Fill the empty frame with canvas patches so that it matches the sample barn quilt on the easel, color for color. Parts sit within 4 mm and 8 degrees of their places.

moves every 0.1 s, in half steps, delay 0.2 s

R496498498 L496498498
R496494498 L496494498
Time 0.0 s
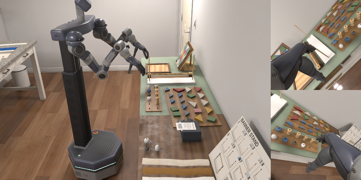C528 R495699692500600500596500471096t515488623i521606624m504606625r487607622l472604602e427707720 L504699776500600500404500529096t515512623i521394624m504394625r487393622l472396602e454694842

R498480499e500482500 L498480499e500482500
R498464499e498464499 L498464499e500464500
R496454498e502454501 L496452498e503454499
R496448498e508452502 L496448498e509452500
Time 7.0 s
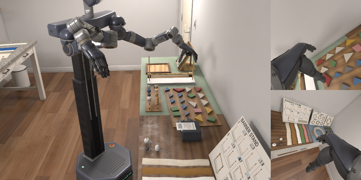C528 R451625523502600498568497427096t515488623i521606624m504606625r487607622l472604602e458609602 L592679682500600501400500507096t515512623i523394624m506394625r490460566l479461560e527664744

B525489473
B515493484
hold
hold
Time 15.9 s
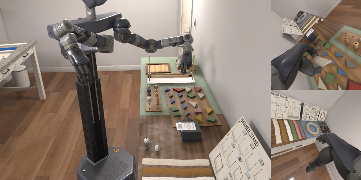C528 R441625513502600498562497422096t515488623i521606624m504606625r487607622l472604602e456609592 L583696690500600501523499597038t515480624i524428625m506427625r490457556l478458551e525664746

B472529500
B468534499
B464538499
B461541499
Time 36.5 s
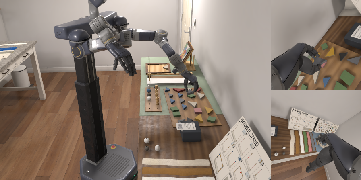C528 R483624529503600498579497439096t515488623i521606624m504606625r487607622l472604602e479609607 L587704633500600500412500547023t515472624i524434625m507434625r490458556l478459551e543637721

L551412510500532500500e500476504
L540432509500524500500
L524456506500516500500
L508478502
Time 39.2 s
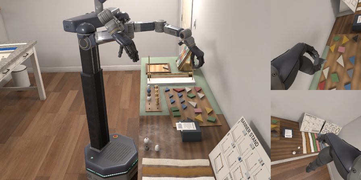C528 R487624578503600498580497440096t515488623i521606624m504606625r487607622l472604602e483610658 L604683685499600500427500568023t516472624i524434625m507434625r490458556l478459551e546630775

B489519501
B495508500
hold
hold
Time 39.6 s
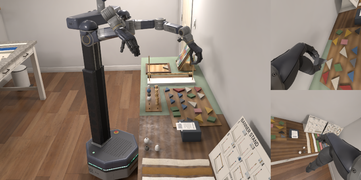C528 R489623593503600497580496440096t515488623i521606624m504606625r487607622l472604602e483610668 L605683700499600499426500568023t516472624i524434625m507434625r490458556l478459551e546630785

L496498498
hold
hold
Lt500489497i498507498
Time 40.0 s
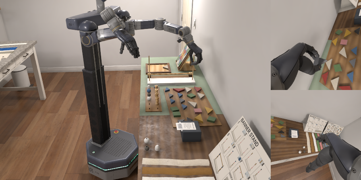C528 R488625590503600498580497440096t515488623i521606624m504606625r487607622l472604602e483610669 L604683697500600500427499568023t516472624i524434625m507434625r490458556l478459551e546630785

hold
hold
hold
L490494524501510498500
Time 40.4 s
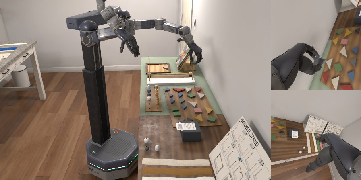C528 R488624592503600498580496440096t515488623i521606624m504606625r487607622l472604602e483609669 L604683699500600500426500568023t515472624i524434625m507434625r490458556l478459551e546630785

R496498503 L484492557501522498500
L478508592500530500500
L471530613499536502500e477540598
L470542620499538502500e466550597
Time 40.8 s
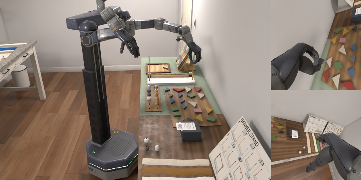C528 R488624591503600498580497440096t515488623i521606624m504606625r487607622l472604602e483609669 L602683706501600501435500576023t515472624i524434625m506434625r490458556l478459551e545633798

L471546618500540500500e461552585
L469548617500540500500e458550573
L468546616499540502500e454548564
L465546617501540503500e456542551
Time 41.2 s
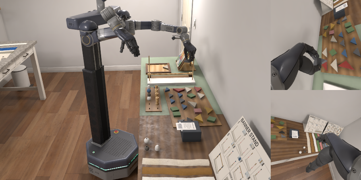C528 R488624592503600498580497440096t515488623i521606624m504606625r487607622l472604602e483610669 L597692733501600500459500591023t515472624i524434625m506434625r490458556l478459551e536644819

L467546618502538501500
L467546618502538501500
L467546618501540503500
L466546615501540503500e473512522
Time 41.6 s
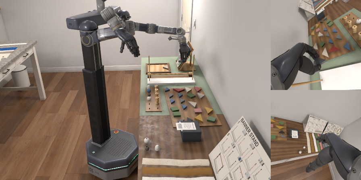C528 R488624591503600498580497440096t515488623i521606624m504606625r487607622l472604602e483609669 L590703759501600500488500599023t515472624i524434625m506434625r490458556l478459551e525653830

L464546614502540501500
L461546615502540501500
L457546615502538501500
L453544613502538501500e487500512
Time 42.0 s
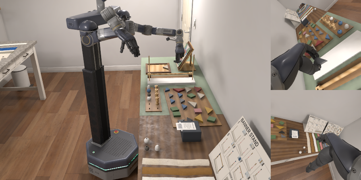C528 R488624591503600498580497440096t515488623i521606624m504606625r487607622l472604602e483610669 L583713785501600500519500598023t515472624i524434625m506434625r490458556l478459551e519656835

L452544612502540501500e493494510
L450546611508540497500e487496512
L447546608515540492500e475498519
L444550604519540489500e468500522
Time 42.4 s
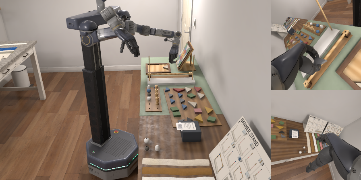C528 R488624592503600498580497440096t515488623i521606624m504606625r487607622l472604602e483610669 L574724810501600500547499588023t515472624i524434625m506434625r490458556l478459551e514656839

L446554596519536489500e465504520
L462556566517526489500e469512513
L478554534514514487500e478516507
L492534512509506491500
